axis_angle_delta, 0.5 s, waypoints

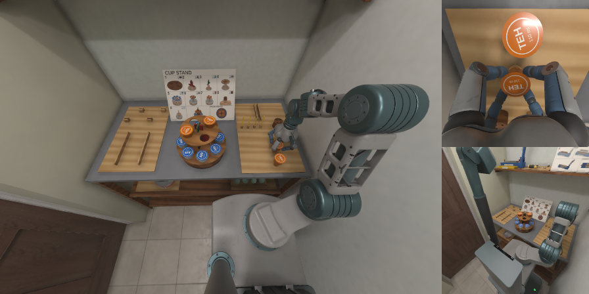R 445 -157 70, 0 0 -100, 70 71 0, 49, tips 0 -33 157, 34 0 157, 0 34 157, -34 0 157. Base. Camera 10 161 730, 54 -1 -84, -2 -100 0

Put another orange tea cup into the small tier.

position: 2.4 14.6 12.1; rotation: 0.26 -0.61 0.75 1.2; gripper: 3.4; thumb: 0.0 0.2 -0.1; index: -0.5 0.0 -0.2; middle: 0.0 -0.5 -0.1; ring: 0.3 0.0 -0.1
base: 0.0 0.0 0.0
